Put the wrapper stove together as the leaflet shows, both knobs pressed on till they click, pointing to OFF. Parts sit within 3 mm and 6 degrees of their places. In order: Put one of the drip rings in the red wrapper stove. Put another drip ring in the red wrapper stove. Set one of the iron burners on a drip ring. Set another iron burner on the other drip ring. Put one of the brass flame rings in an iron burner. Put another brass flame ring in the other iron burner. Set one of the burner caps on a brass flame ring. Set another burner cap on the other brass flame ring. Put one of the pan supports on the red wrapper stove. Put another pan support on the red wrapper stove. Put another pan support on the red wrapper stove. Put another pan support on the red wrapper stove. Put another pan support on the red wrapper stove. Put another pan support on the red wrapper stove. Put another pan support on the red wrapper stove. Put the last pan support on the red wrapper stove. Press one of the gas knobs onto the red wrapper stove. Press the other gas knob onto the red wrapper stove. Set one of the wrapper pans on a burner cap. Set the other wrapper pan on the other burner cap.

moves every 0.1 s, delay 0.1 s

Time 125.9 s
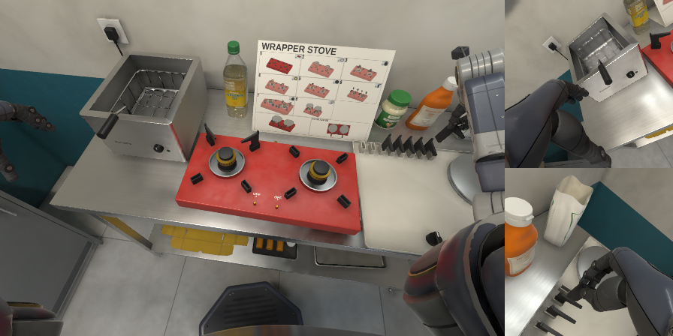C557 R644624367501599512600499498000t514541624i523555625m506555625r490543556l478541551e607592285 L393588318500600500493500400096t515512623i521394624m504394625r487393622l472396602e375581230 E493557

R440495489500480499500e496519483
R439497489499479500500e495517486
R439498489499479500500e494514489
R439498490500479500500e493512492
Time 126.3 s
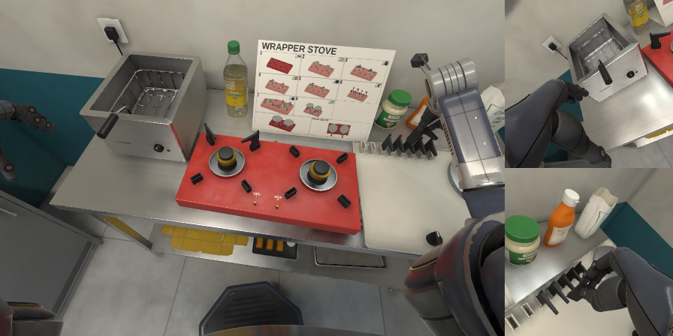C557 R615621362499599512595498532000t514541623i523555625m506555625r490543556l478541551e606600277 L393588318500600500493500400096t515512623i521394624m504394625r487393622l472396602e375581230 E493557

R439498489500479500500e493511495
R439498489500479500500e493509498
R439497490500479500500e493507502
R439497490500479500500e493505506
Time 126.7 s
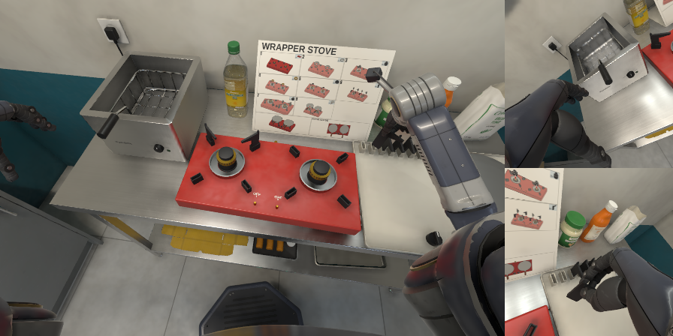C557 R591620358496599511582496557000t514541623i523555625m506555625r490543556l478541551e603605274 L393588318500600500493500400096t515512623i521394624m504394625r487393622l472396602e375581230 E493557

R440497489501479500500e493504508
R440497489501479500500e492503511
R440497490500479500500e491501516
R440497490500479500500e490499519
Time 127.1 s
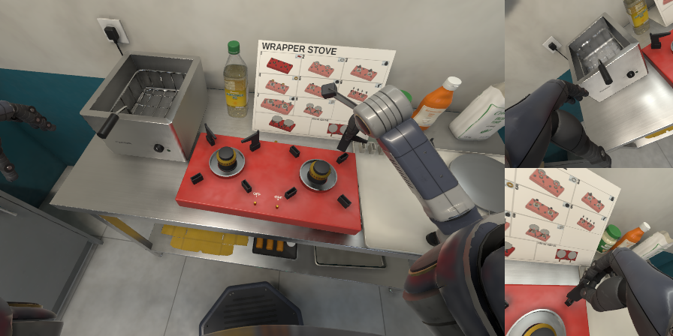C557 R561619353493599511557495582000t514541623i523555625m506555625r490543556l478541551e600607277 L393588318500600500493500400096t515512623i521394624m504394625r487393622l472396602e375581230 E493557

R440498490501479500500e488499521
R440498489501479500500e486498523
R441498489501479501500e484497524
R441497489501480501500e481496527
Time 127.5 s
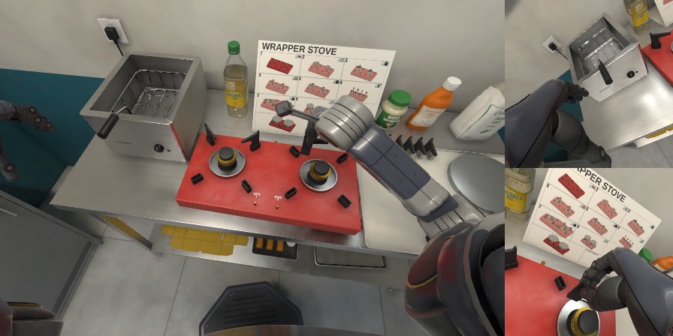C557 R533618349491599509527494596000t514541623i523555625m506555625r490543556l478541551e594606287 L393588318500600500493500400096t515512623i521394624m504394625r487393622l472396602e375581230 E493557

R441498489501480500500e478494528
R440498490501479500500e476493527
R441498490501479501500e474493526
R441498490501479501500e472493525
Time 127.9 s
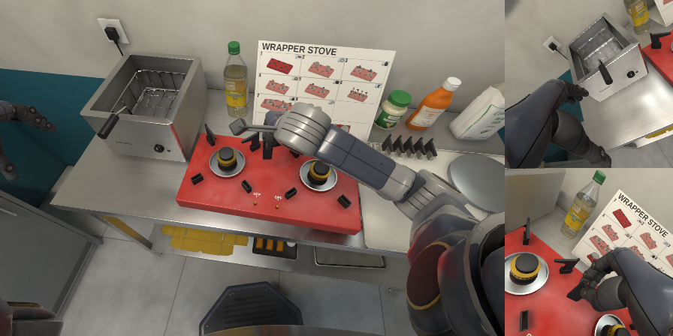C557 R506618344489599507495493600000t514541623i523555625m506555625r490543556l478541551e585603299 L393588318500600500493500400096t515512623i521394624m504394625r487393622l472396602e375581230 E493557

R441498489501479501500e469491524
R441498489501480501500e468490522
R442498490501480501500e467489519
R447499491501481501500e469490515
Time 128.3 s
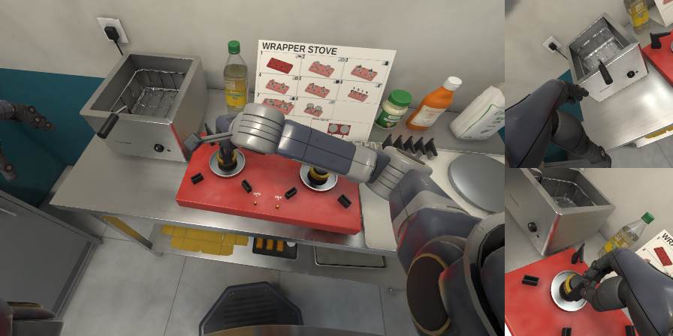C557 R479617339487599504464492593000t514541623i523555625m506555625r490543556l478541551e571599310 L393588318500600500493500400096t515512623i521394624m504394625r487393622l472396602e375581230 E493557

R454501492501484501500e473492511
R467502495500488501500
R480503497500492501500
R492502499
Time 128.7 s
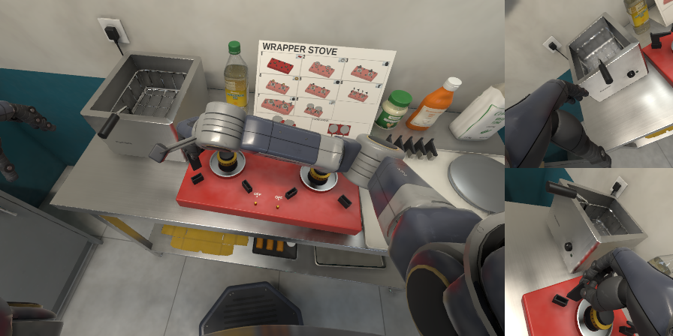C557 R462618336486599501446491583000t514541623i523555625m506555625r490543556l478541551e559595315 L393588318500600500493500400096t515512623i521394624m504394625r487393622l472396602e376581230 E493557

R499500499
Rt509544469i495475486m498476484
hold
hold
hold
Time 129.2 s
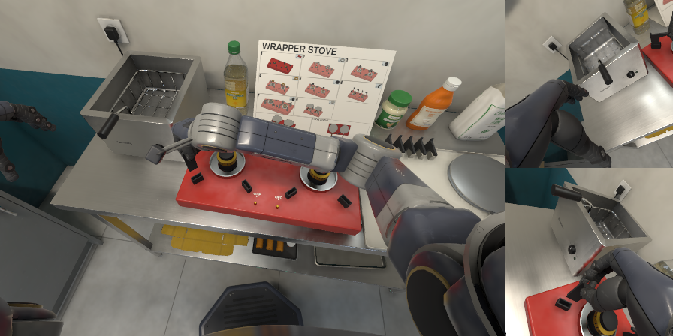C557 R459619336485599501443491582000t515541623i523555625m506555625r490543556l478541551e557595315 L393588318500600500493500400096t515512623i521394624m504394625r487393622l472396602e376581230 E493557

hold
R503499499
hold
hold
hold
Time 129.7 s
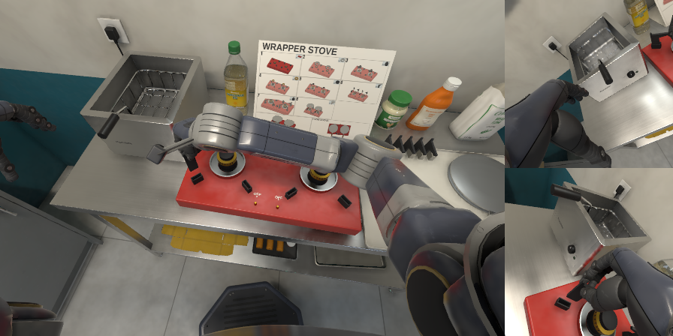C557 R459618336485599501443491582000t515541623i523555625m506555625r490543556l478541551e557596315 L393588318500600500493500400096t515512623i521394624m504394625r487393622l472396602e376581230 E493557

R500508499498500501500
R500517500497501501500
R501518500498501500500
R502516499
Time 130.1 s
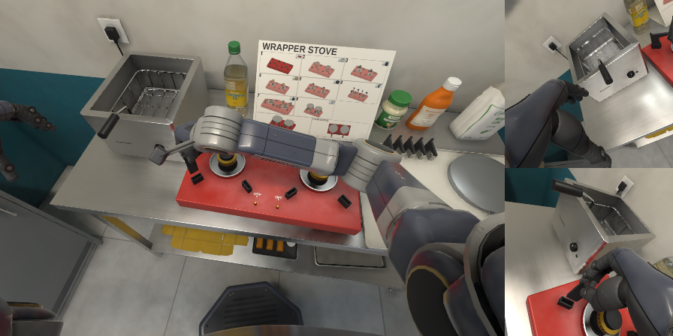C557 R459621336485599499444492582000t515541623i523555625m506555625r490543556l478541551e558598314 L393588318500600500493500400096t515512623i521394624m504394625r487393622l472396602e376581230 E493557

R501513499
R501510499e502503498
R501511499e503503498
R502513499e503505496
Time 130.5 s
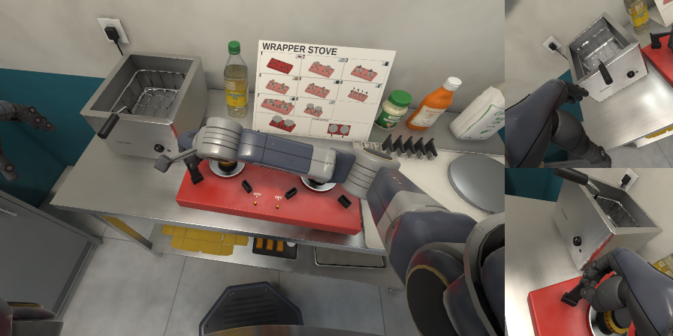C557 R459629336485599498444493583000t515541623i523555625m506555625r490543556l478541551e558600312 L393588318500600500493500400096t515512623i521394624m504394625r487393622l472396602e376581230 E493557

R502512499e502505496
R501508499
R501503499t508544471i495474486m498475484
hold
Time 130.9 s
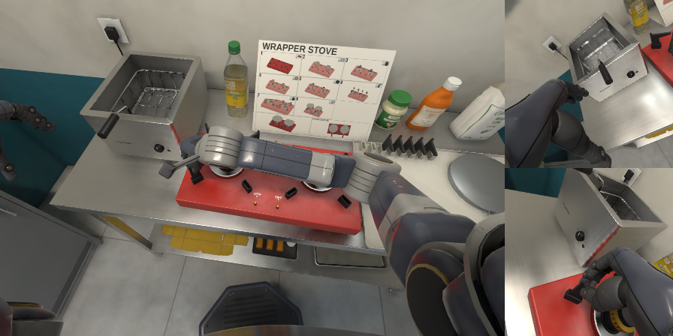C557 R459634336485599498444493583000t515541623i523555625m506555625r490543556l478541551e559602310 L393588318500600500493500400096t515512623i521394624m504394625r487393622l472396602e376581230 E493557

hold
R501500499t504525489i498486494m499487493
Rt501500500i500499500m501500500
Rt500499500i500501500m501501500
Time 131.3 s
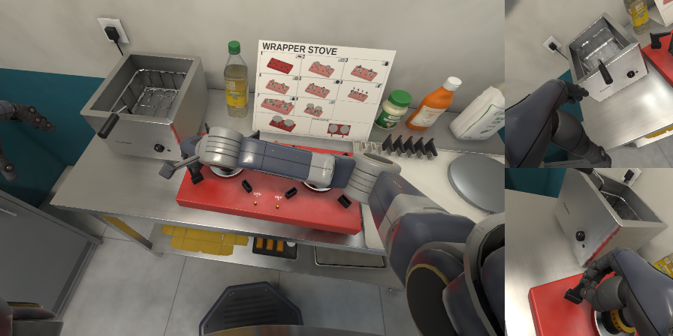C557 R459634337485599498444493583000t515541623i523555625m506555625r490543556l478541551e559602310 L393588318500600500493500400096t515512623i521394624m504394625r487393622l472396602e376581230 E493557

Rt500498500i499503500m501503500
Rt500498499i500504499m500504499
Rt500498500m500504500
Rt500498500i500502500m500502500
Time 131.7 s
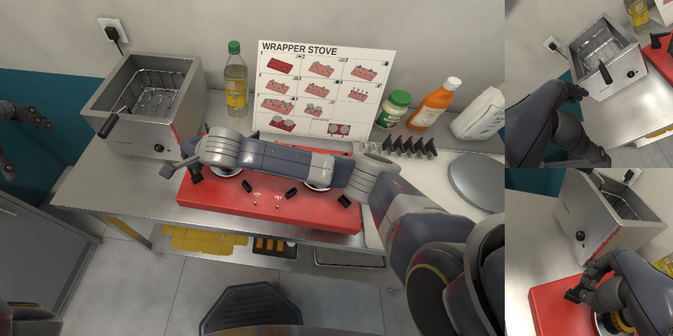C557 R459634336485599498444493583006t515538624i523558625m506558625r490543556l478541551e559602310 L393588318500600500493500400096t515512623i521394624m504394625r487393622l472396602e376581230 E493557

Rt500497500r500499502l500499501
R501494499r500498503l500500503
R502484499t500498500r500497504l500499503
R508476500500502500500t500496500i500503500m500503500r500497504l501499506
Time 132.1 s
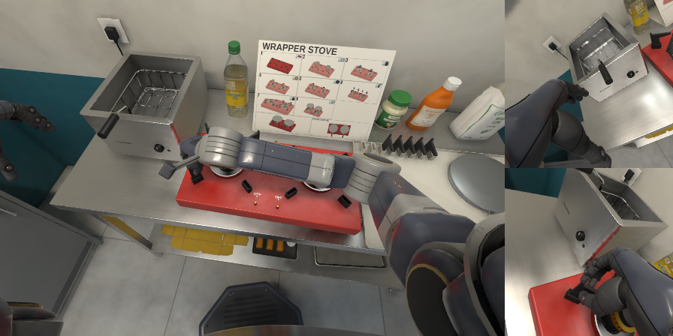C557 R459633336485599498444493583011t515535624i523560625m506561625r490542558l478541552e559602310 L393588318500600500493500400096t515512623i521394624m504394625r487393622l472396602e376581230 E493557

R518474502500506500500r500499505
R532480505500511500500r500500504l501499504e517496499
R548492507499516500500r500501503e527504491
R558501508499520500500r500500502l500500501e533511482
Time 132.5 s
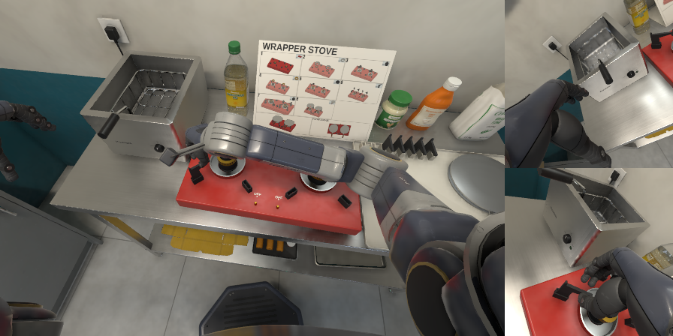C557 R464624337485599499450493586016t515531624i523563625m506563625r490539563l478540558e563600311 L393588318500600500493500400096t515512623i521394624m504394625r487393622l472396602e376581230 E493557

R562504509499522499500r500500502l500500501e533513477
R563505509499522499500e531512474
R562506509499522499500e530512472
R562506510499522499500e527510472
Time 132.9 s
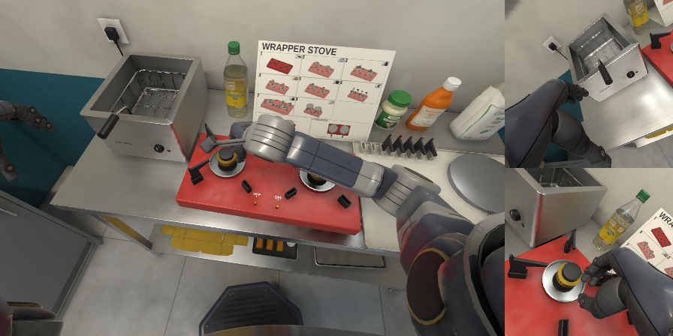C557 R489625342485599502478494597017t515531624i523563625m506563625r490540566l478539559e577606301 L393588318500600500492500400096t515512623i521394624m504394625r487393622l472396602e375581230 E493557

R563506510500522499500e525509471
R563505509500522499500e522508470
R563505509499522499500e518506471
R563505510499522500500e515504473
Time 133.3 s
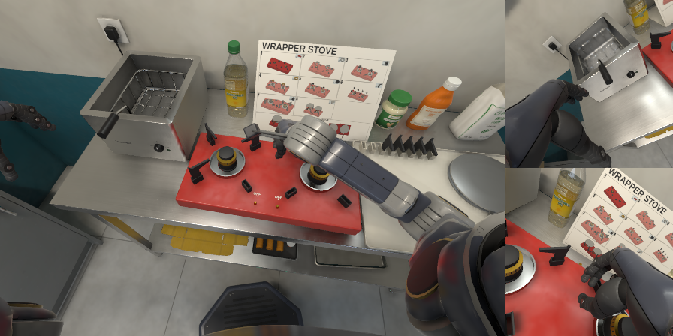C557 R520627347487599507516495599017t515531624i523563625m506563625r490540566l478539560e589610288 L393588318500600500493500400096t515512623i521394624m504394625r487393622l472396602e375581230 E493557

R562505510499522500500e513503476
R562505510499522499500e511502480
R562505510499522499500e509501483
R562505510499522500500e507500486
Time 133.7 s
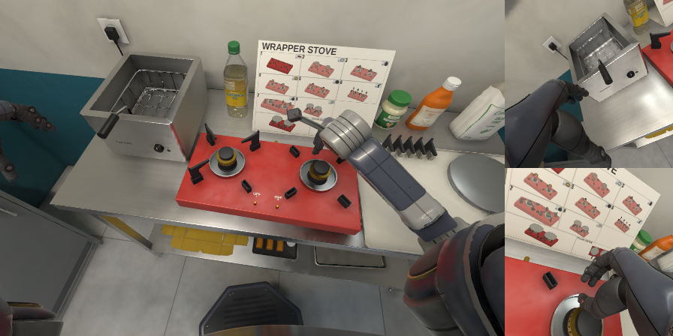C557 R548630352490599509548496588017t515531624i523563625m506563625r490540566l478539560e595611276 L393588318500600500493500400096t515512623i521394624m504394625r487393622l472396602e375581230 E493557

R562505510500522500500e507498489
R562505509500522500500e506497494
R561505509500522500500e506496498
R561505510500522500500e506494503
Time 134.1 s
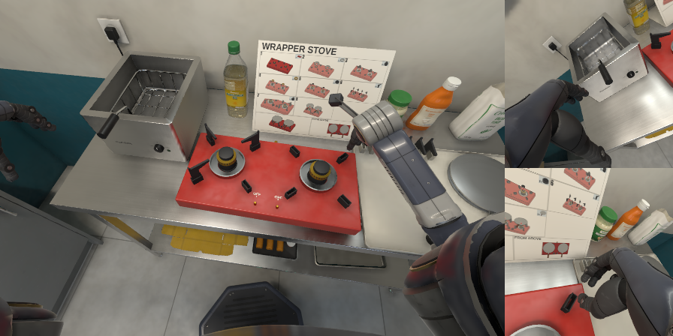C557 R576632357493599511575498566017t515531624i523563625m506563625r490540566l478539560e598611271 L393588318500600500493500400096t515512623i521394624m504394625r487393622l472396602e375581230 E493557

R561505510499522500500e506492506
R561505510499522500500e506490510
R561505510500522500500e506488513
R562505510500522500500e506486516
